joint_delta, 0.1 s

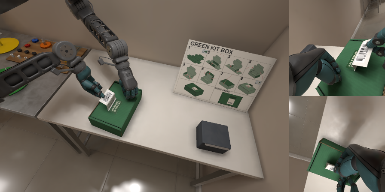R joints -17 6 -63 109 139 84 78, 264 15 947, 90 -22 -37, -33 19 -92, 0, tips 16 48 122, 17 59 124, 7 45 63, -11 43 56. L joints -12 28 -33 112 21 -49 -2, 349 86 891, -3 -5 -100, -77 64 -1, 6, tips 15 -36 124, 21 -57 125, 4 -57 124, -13 -58 122. Torso joints 554. Base. Camera 501 -321 1455, -9 60 -79, 97 24 7

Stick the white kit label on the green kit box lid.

R503500497507501509497501t501508497i501491497m500500501r500500500 L499500500495499501500501t500499500i500499500m500499501 B500500500
